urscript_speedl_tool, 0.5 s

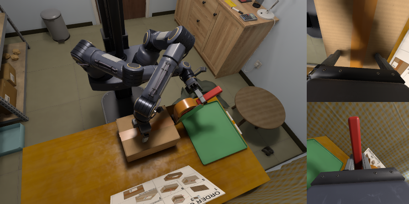R 296 669 429, 37 0 -93, -56 -79 -23, 22. L -12 781 315, -8 100 -3, 37 0 -93, 110. Base. Camera 918, 6 85 52, 100 -7 0

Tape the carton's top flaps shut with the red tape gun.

speedl(in_tool([-0.042, -0.046, 0.001, -0.01, 0.01, 0.05]), a=5) # right
rq_move(255) # right
speedl(in_tool([0.000, 0.000, 0.000, 0.00, 0.00, 0.00]), a=5) # left
rq_move(1) # left
set_base([0.000, 0.000, 0.000])
